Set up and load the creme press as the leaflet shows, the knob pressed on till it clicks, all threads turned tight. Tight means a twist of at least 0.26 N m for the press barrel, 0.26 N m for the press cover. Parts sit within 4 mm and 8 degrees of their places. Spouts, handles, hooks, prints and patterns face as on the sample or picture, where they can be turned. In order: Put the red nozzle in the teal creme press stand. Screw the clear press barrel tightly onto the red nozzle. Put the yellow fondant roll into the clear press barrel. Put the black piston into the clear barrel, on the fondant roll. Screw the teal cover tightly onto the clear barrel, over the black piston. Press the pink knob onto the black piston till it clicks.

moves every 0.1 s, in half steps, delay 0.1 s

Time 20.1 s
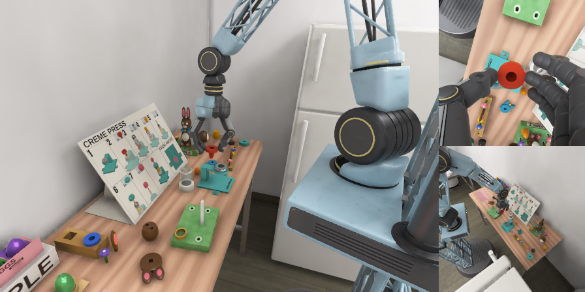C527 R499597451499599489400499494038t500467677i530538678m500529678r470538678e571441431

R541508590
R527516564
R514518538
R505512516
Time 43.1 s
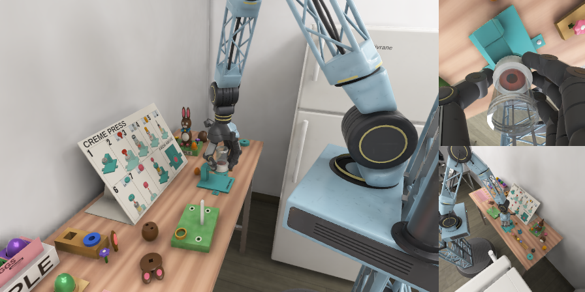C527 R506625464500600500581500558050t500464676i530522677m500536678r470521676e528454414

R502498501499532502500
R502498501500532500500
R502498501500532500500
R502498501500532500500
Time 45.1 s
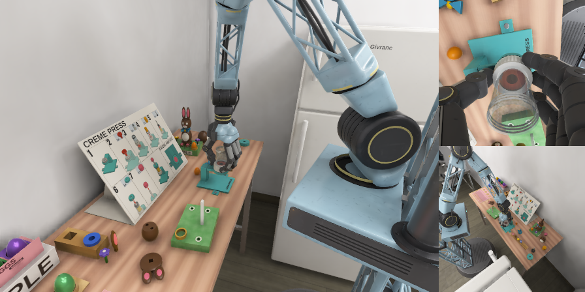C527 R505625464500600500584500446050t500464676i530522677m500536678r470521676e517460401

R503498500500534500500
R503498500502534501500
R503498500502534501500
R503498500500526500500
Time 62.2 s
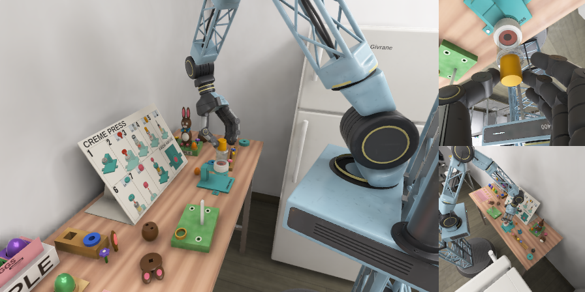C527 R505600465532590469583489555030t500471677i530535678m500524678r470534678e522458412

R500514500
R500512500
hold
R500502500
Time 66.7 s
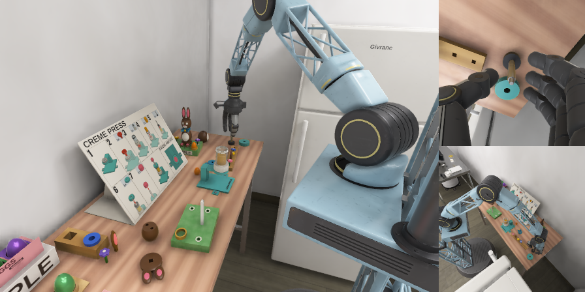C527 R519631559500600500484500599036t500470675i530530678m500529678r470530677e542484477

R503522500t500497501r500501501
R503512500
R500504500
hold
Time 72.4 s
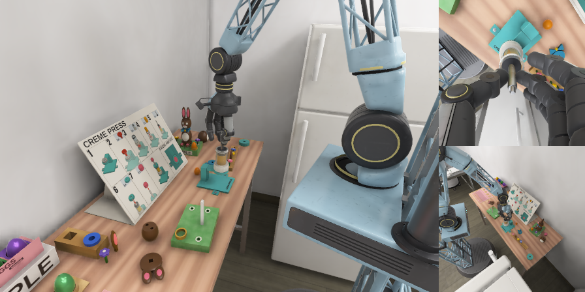C527 R505598464500600503458498591008t500483676i530530678m500515678r470531678e559440413

hold
hold
hold
Rt500500499m500499500
R500500500500502500500t500501500m500499500
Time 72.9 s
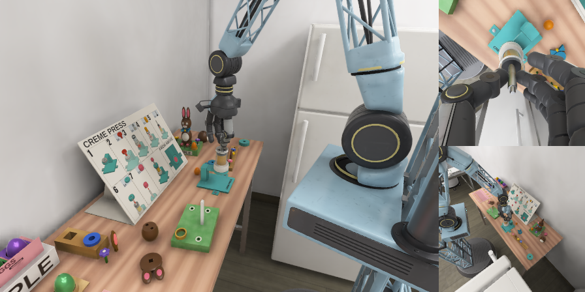C527 R505599464500600503458498591009t500483676i530530678m500515679r470531678e558440413

Rt500499500i500501500m500501500r500501500
hold
Rt500499500i500502500m500501500r500502500
R500496500t500498500i500502500m500501500r500502500
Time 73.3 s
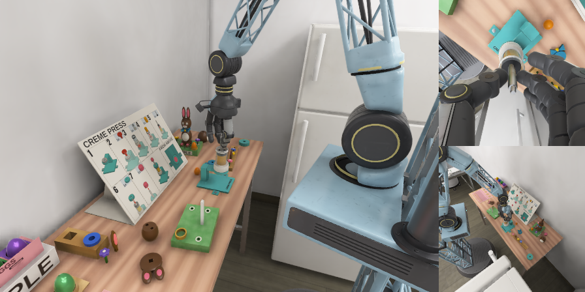C527 R505600464500600503459498591012t500482676i530531678m500517679r470532678e558440413

R500478500t500495500i500505500m500505500r500505500
R502456501500498500500t500488500i500508500m500511499r500508500
R503438502500494500500t500485500i500511500m500515499r500510500
R505432511500490500500t500484499i500512500m500516499r500511499
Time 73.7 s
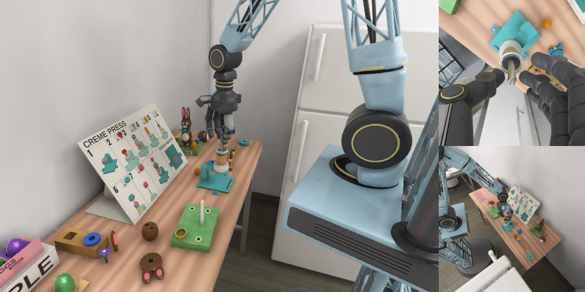C527 R506592464500600503457497590030t500472676i530539678m500526678r470539679e564438410

R510450537500484500500t500485500i500512500m500514500r500511500
R520478564500478500500t500487500i500512500m500513500r500511500
R528504590498474499500t500487500i500512500m500512500r500512500
R533520601498474499500t500488500i500511500m500511500r500511500
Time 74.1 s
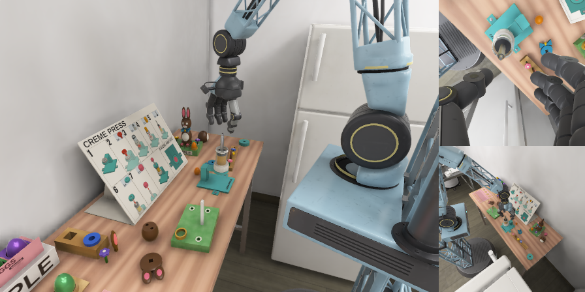C527 R509586475499600502445498583063t500457676i530553678m500542678r470553678e567437412

R535530608498474499500i500507500r500507500
R535536608500472500500i500502500r500502500
R535538605500472500500i500499500r500499500
R534538602501472498500i500498500r500498500
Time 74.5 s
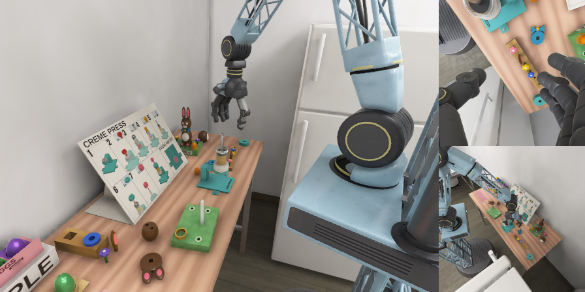C527 R516593497499600501429499571077t500449676i530559678m500549678r470559678e561443427

R534540602503472500500i500497500r500497500
R533540604502472501500i500497500r500497500
R535540605500472500500i500497500r500497500
R533540604500472500500i500497500r500497500e491544580
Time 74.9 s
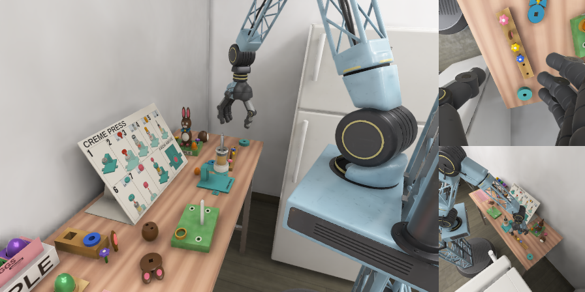C527 R524601518500600500417500555078t500448676i530556678m500549678r470556678e559450444

R534542602500472500500i500497500r500497500
R533540601503472500500i500497500r500497500
R534542602503474500500i500497500r500496500
R533544601500474500500i500496500
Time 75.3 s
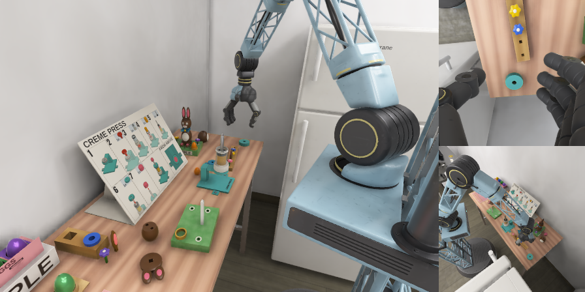C527 R531609539500600500407500537078t500448676i530553678m500549678r470552678e559461461

R532550598500476500500
R532552592502480501500
R522548568503488500500
R515540543503494500500
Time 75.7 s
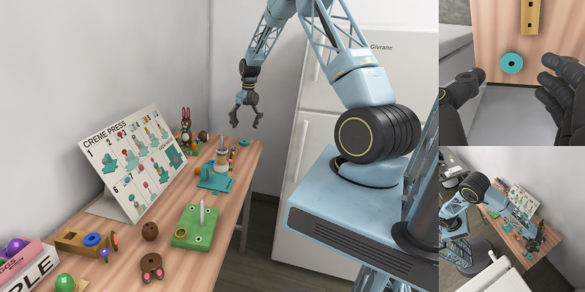C527 R537620558500600499403500524078t500448676i530550678m500549678r470551678e562473476

R506524519
R501508506
R498500499
hold
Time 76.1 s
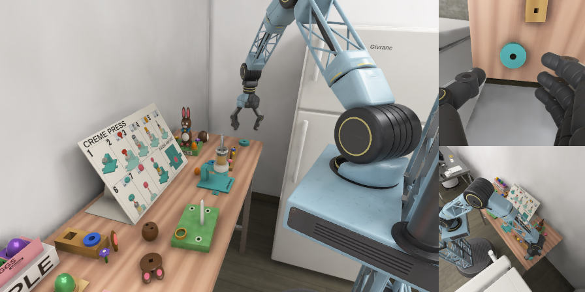C527 R538623560500600500403500523078t500448676i530550678m500549678r470550678e562476479

hold
hold
R498516499500498500500
R497536498
R497560498
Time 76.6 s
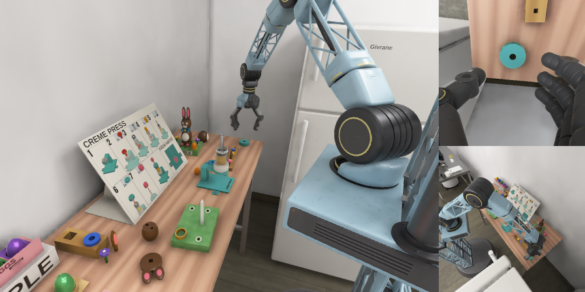C527 R537625560500600500403500522078t500448676i530550678m500549678r470550678e561477480

R497568498
R498564496
R500550497
R501536498
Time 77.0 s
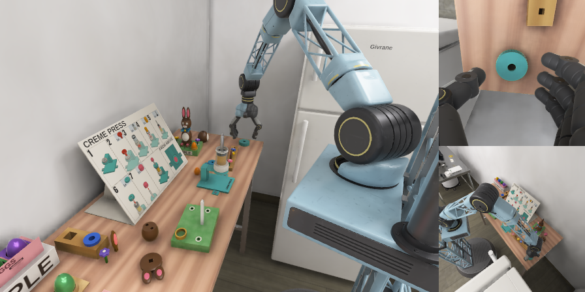C527 R537638560500600500403500522078t500448676i530550678m500549678r470550678e559484485

R500528500
R500522500
R500516500
R500508500
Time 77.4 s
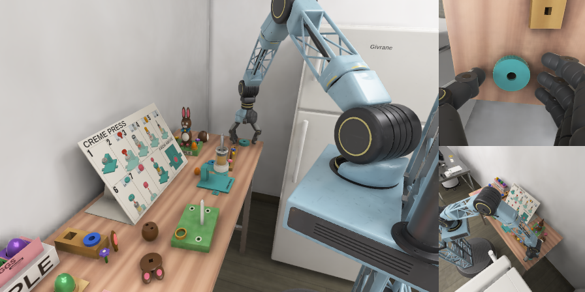C527 R537643560500600500403500522078t500448676i530550678m500549678r470550678e559487487

hold
R500500500
hold
Rt500513500i500489500m500489500r500488500
Rt500515500i500487501m500486500r500487501
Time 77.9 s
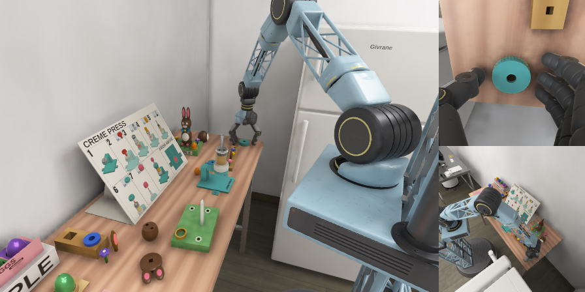C527 R537644560500600500403500522077t500448676i530550678m500549678r470550678e559487488

Ri500488501m500487500r500487501
Ri500488500r500487500
Ri500488500m500496500r500487499
Rt500506499i500488500m500494500r500486499
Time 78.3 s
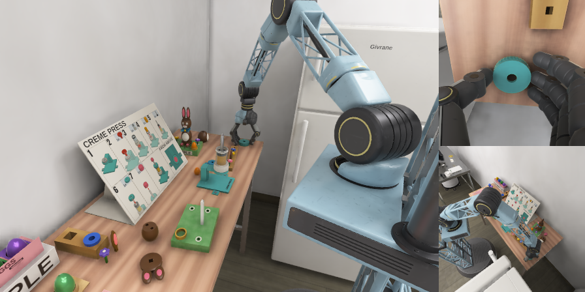C527 R537644560500600500403500522053t500461676i530534679m500537678r470534679e559487487

Rt500508498i500488499m500491499r500487498
Rt500509497i500487498m500489498r500492499
Rt500510498m500487498r500497500
hold
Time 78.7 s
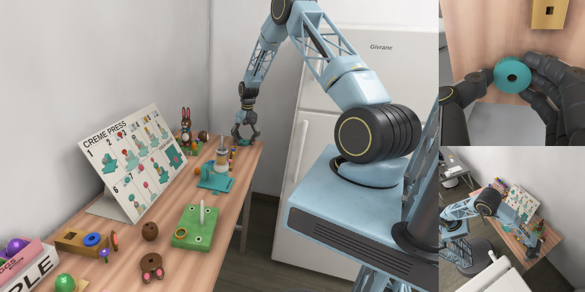C527 R537644560500600500403500522051t500462676i530522678m500536679r470523678e559487488

Rt500502500i500502500m500498499r500499500
Rt500504500i500503500m500497499
Rt500506499i500504499m500496498r500499499
R500498500t500508499i500503499m500494498
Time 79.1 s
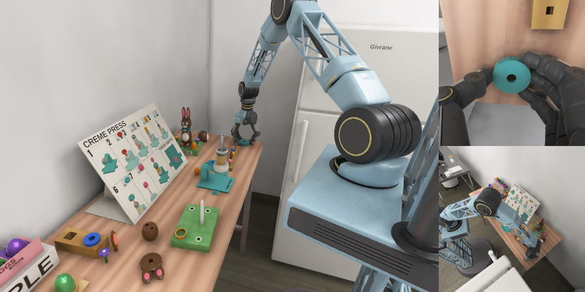C527 R537644560500600500403500522052t500461676i530524678m500537678r470523678e559487488

R500480500t500510499i500501500m500492498
R500456500t500511498i500498500m500489498r500498499
R500426497
R500406490
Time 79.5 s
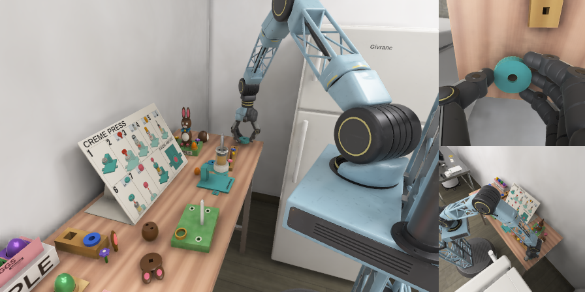C527 R537636560500600500403500522051t500463676i530524678m500537678r470524678e560482484

R496400472500490500500
R493406452500480500500
R490418433498464499500
R488426422498448499500
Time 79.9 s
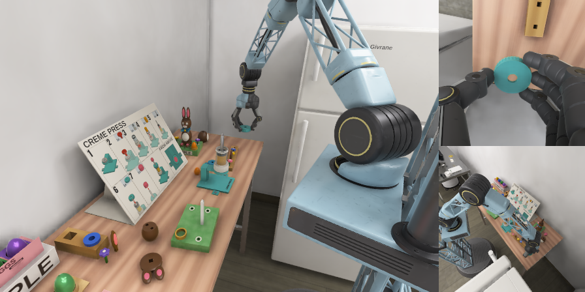C527 R536617551500600501400500509051t500463676i530524678m500537678r470524678e564468472

R485436412497434500500
R483444408497426500500
R481452407500422500500
R476456403500422500500
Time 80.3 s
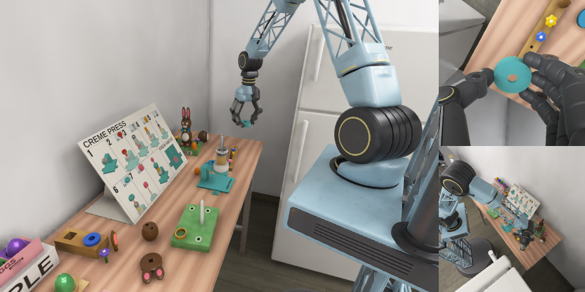C527 R532605533500600501409500459051t500463676i530524678m500537678r470524678e571455459

R476458401498422499500
R473458401497422500500
R471460404497422500500
R469460403497422500500
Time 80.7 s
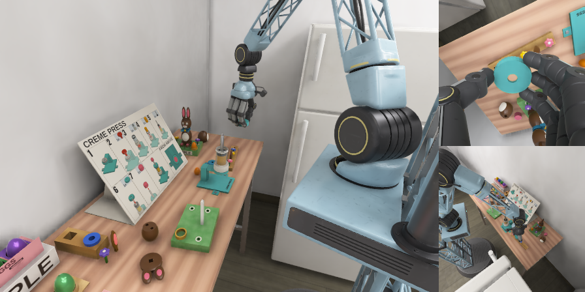C527 R527596512499600501444500417051t500463676i530524678m500537678r470524678e577447446

R466460404497422500500
R465460405497422500500
R462462406497422500500
R461462404499422502500
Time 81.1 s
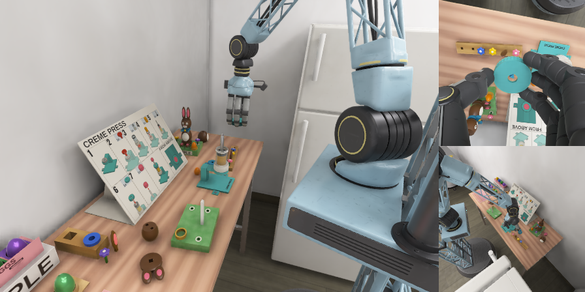C527 R520588493499600500497500400051t500463676i530524678m500537678r470524678e581441433

R458464405499424502500
R457466407497426500500
R455472410498434499500
R457480417497446500500
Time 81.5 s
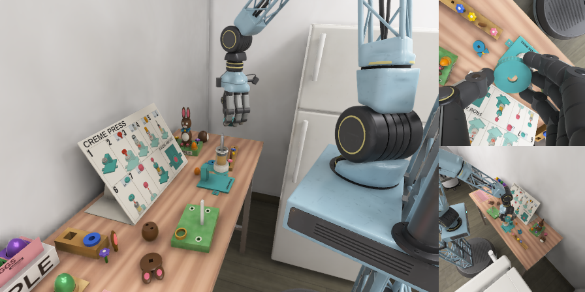C527 R511582474500600500547500412051t500463676i530524678m500537678r470524678e582437422

R466494435497462500500
R478506462497478500500
R489510485499490502500
hold
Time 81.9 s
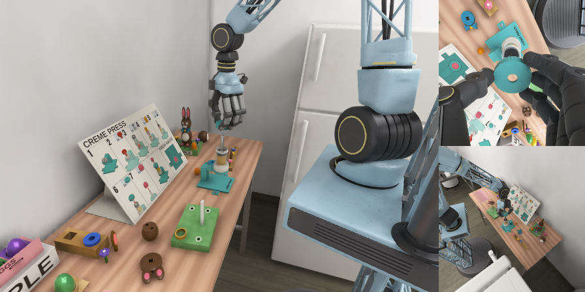C527 R506582464500600499564499423051t500463676i530524678m500537678r470524678e581437420

hold
hold
R499514502
R499528502
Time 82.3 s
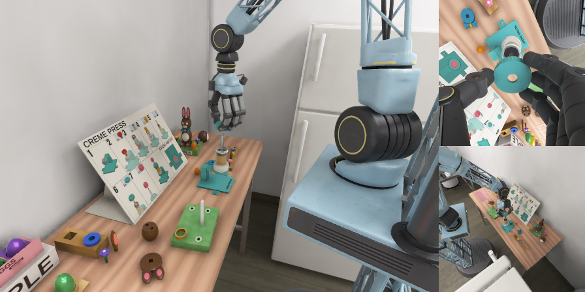C527 R506582464499600499564500423051t500463676i530524678m500537678r470524678e581437421

R499534502
R499530502
R500524500
R500524500
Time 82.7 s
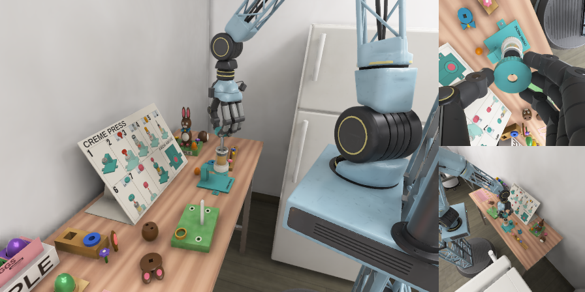C527 R506589464499600499564500423051t500463676i530524678m500537678r470524678e579439426

R499524502
R500526500
R501532498
R500538500
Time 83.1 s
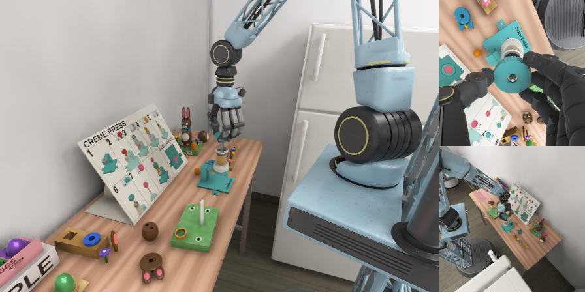C527 R506594464499600499564500423051t500463676i530524678m500537678r470524678e576440431

R500538500
R500534500
R501528498
R500522500
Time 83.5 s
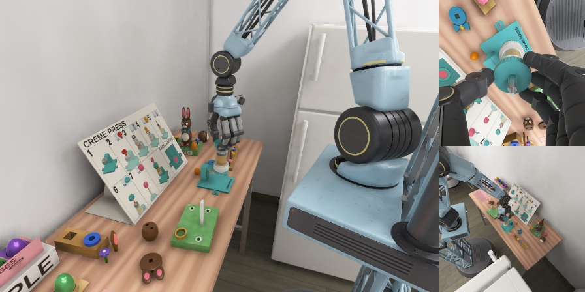C527 R506602464499600499564500423051t500463676i530524678m500537678r470524678e573443436

R500518500
R500514500
R500508500
Rt500501499i500498500m500496500r500499500
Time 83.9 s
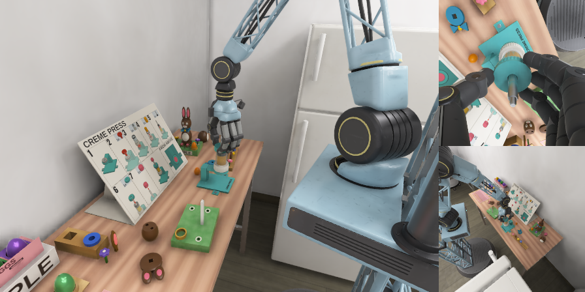C527 R506604464499600499564500423051t500463676i530524678m500537678r470523678e572444438

Ri500497501m500494500r500498501
Ri500496501m500492500
R500502500502504501500t500504499i500495501m500489500r500497501
R500502500502526501500t500506499i500496500m500487500
R499502502500550500500t500508499i500497499m500486499r500498500
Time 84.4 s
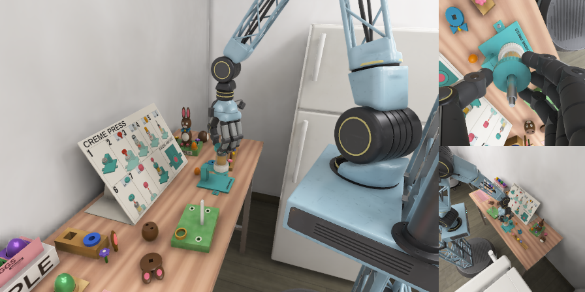C527 R506604464499600499558500419052t500461676i530521679m500536679r470522679e571444437

R500504503500576500500
R500504503500592500500
R500504503503600500500t500503500i500502499m500499498r500501499
R502504504501600498500t500505499i500503498m500501497r500501497
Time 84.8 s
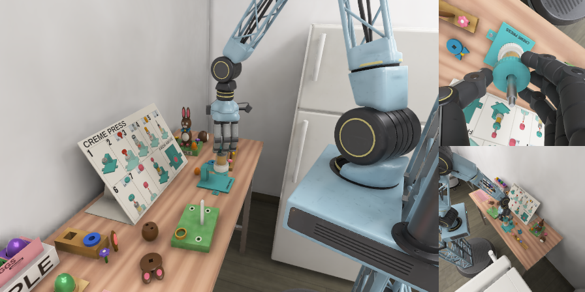C527 R506604464499600500503500400052t500461676i530522679m500536679r470522679e568443432

R503504502500600500500t500507499i500504498m500502497r500503498
R503502502500600500500t500509499m500497497r500501498
R503500500501598498500t500509499i500500499m500493498r500499499
R501500498501598498500i500497501m500488500r500496500
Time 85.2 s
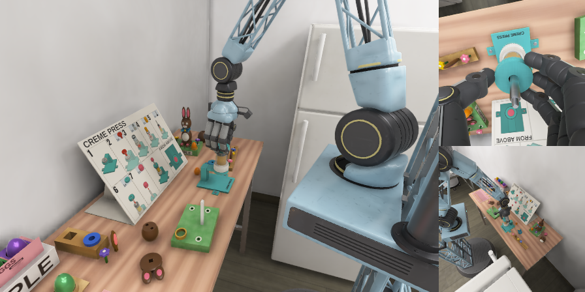C527 R506605465499600501437500422052t500465676i530526677m500540677r470526677e564442428

R501500498500598500500
R501500498500598500500
R501502498500596500500t500499499i500497500m500494500r500497500
R501502498501596498500t500498500i500495500m500491500r500495501
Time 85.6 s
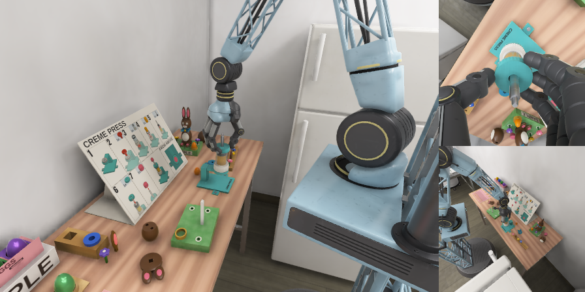C527 R506605464500600501402500481052t500463676i530524678m500538678r470525678e560442423

R501502498501598498500t500498499i500494500m500487499r500493501
R503502500500598500500t500500499i500494499m500485498r500492500
R504504498500598500500t500503499i500494499m500484497r500492499
R507504498498598499500t500506499i500496498m500484496r500494497
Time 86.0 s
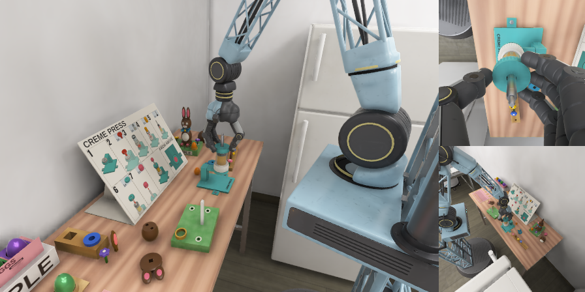C527 R506605464500600501413499548052t500460676i530521679m500535679r470521679e556442419

R506502495498598499500
R506502495498600499500
R506502495500602497500t500506500i500503500m500500499r500504499
R505502494500602497500t500509500i500505500r500506499e473504473
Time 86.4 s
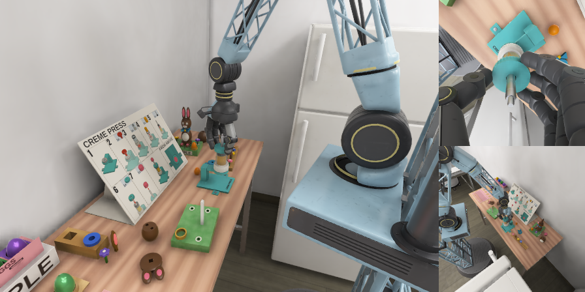C527 R506605464501600500466500594052t500461676i530522678m500536678r470521678e552442415

R502502494498602499500t500511500i500505500r500507499
R501502498500602500500t500511500m500494498
R502502501500602500500t500509499i500499500m500489498r500500501
R502502501500602500500t500507498i500496500m500484498r500497501
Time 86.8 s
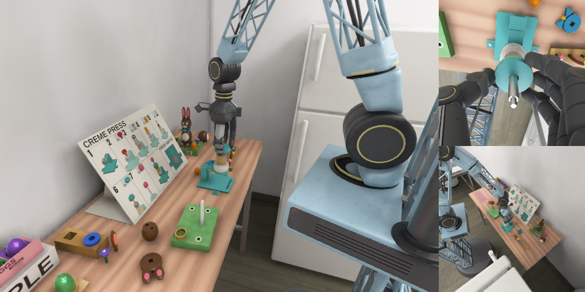C527 R506605463501600499537500593051t500465677i530526678m500539678r470528677e548443410

R502502501500602500500
R502502501500604500500
R500502500500606500500t500500498i500496500m500494500r500497500
R500502500498606499500t500500497i500495499m500492499
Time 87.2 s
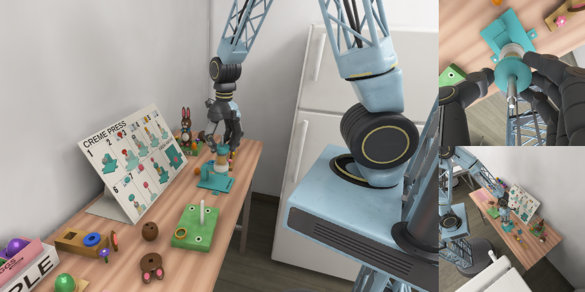C527 R506605464500600499590501543052t500462677i530524678m500537678r470524678e543444405

R500502500498606499500t500501497i500495499m500490499
R500502500500606500500t500504498i500495499m500488498
R497502500500606500500t500507498i500496498m500487497
R497500500500606500500t500510500i500498499m500487497
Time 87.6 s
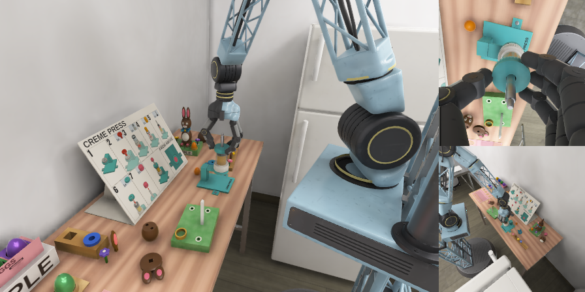C527 R506605464499600498595500469052t500460675i530521678m500535678r470523678e537447399

R498500503500606500500
R499500502502592501500
R499502502503574500500t500504501i500502501m500499500e462520460
R499500502500546500500t500506500i500503500m500498499
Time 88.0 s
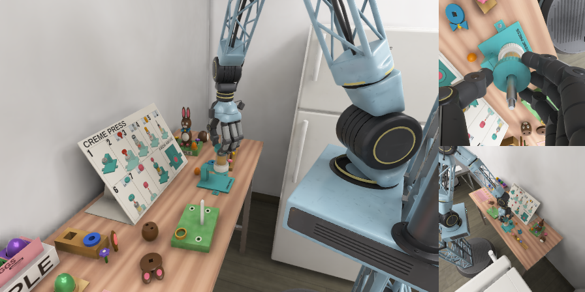C527 R506605464499600499557500418052t500461676i530522678m500536678r470523678e531450392

Rt500508500i500503501m500496499e482512484
R500502503500502500500t500509499i500502500m500493498r500498499
Rt500510498i500499500m500490498
Rt500508498
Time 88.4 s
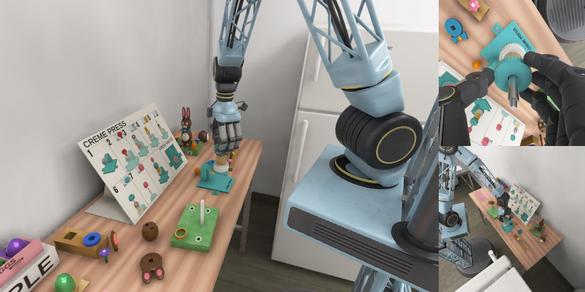C527 R506605464499600500550500413052t500463677i530525679m500538678r470523678e528451389

Rt500503499i500499500m500496499r500499500
R501500498500500500500t500499500i500501500m500501500r500501500
hold
Rt500499500i500502500m500501500r500502500
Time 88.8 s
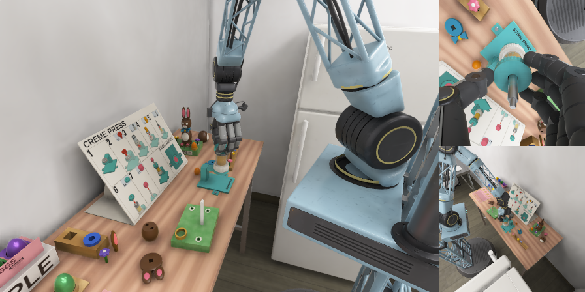C527 R506605464499600500550500413054t500462677i530525679m500539678r470524678e529451389

R500502500500502500500t500499500i500502500m500501500
R500502500500500500500t500498500i500503500m500503500r500503500
R500500500500480500500t500494500i500507500m500506500r500507500
R500500500500454500500t500491500i500513500m500509500r500513500
R500500500500426500500t500490499i500516499m500510500r500517500
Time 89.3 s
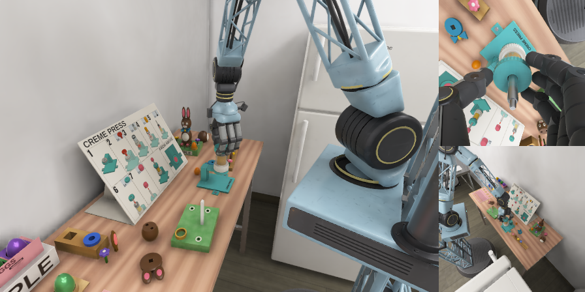C527 R506606464499600500557500418061t500458677i530530679m500543678r470529678e530450391

R500500500500406500500t500494499i500513499r500514500
R500500500500396500500m500503500
R500498500500394500500t500501500i500503500m500499500
R501498498500396500500
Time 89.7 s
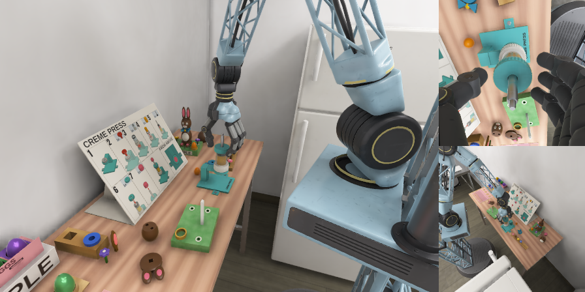C527 R506606464499600499596500471076t500451676i530545678m500551678r470545678e537447399

R501500498500396500500m500497500
R501500498500396500500
R501500498500396500500m500497500
R501500498500396500500m500497500
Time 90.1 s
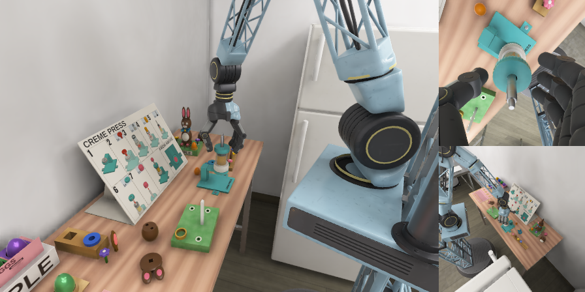C527 R506606464500600499590500544073t500452676i530545678m500548678r470545678e543445405

R501500498500396500500
R502500501498398499500
R503500500498398499500
R502500501500398500500
